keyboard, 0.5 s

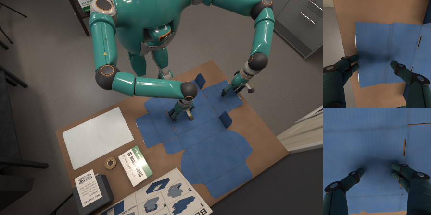R 110 789 307, 0 100 -2, -91 -1 -42, 60, tips 0 -38 145, 12 38 146, -12 39 146. L 374 779 431, -14 99 -7, -90 -16 -41, 71, tips 0 39 146, 12 -49 147, -12 -49 147. Base. Camera 808, 1 92 40, 100 -1 0

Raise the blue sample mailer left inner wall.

R> z2 middle 0 -1 1 L> a15 r38 s7 x24 index 0 10 -2 middle 0 10 -2
